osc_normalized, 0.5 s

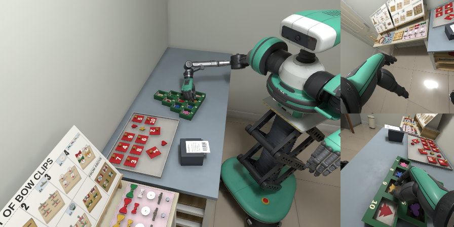R 335 -443 38, -25 31 -92, 77 64 0, 4, tips 15 33 124, 15 61 125, 6 44 74, -10 40 66, -21 39 60. L 365 379 360, -1 0 -100, -100 1 1, 96, tips 15 12 123, 21 -106 124, 4 -106 125, -13 -107 122, -28 -104 102. Base. Camera 982 585 928, -32 -69 -64, -91 42 0

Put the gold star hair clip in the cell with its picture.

[0.002, -0.001, 0.066, 0.000, 0.000, 0.000, 0.92, 0.000, 0.000, 0.000, 0.000, 0.000, 0.000, 0.000, 0.000, 0.000, 0.000, 0.000, 0.000, 0.000, 0.000, 0.000, 0.000, 0.000, 0.000, 0.000, 0.000, 0.000, -1.00, 0.000, 0.000, 0.000, 0.000, 0.000, 0.000, 0.000, 0.000, 0.000, 0.000, 0.000, 0.000, 0.000, 0.000, 0.000, 0.000, 0.000, 0.000]
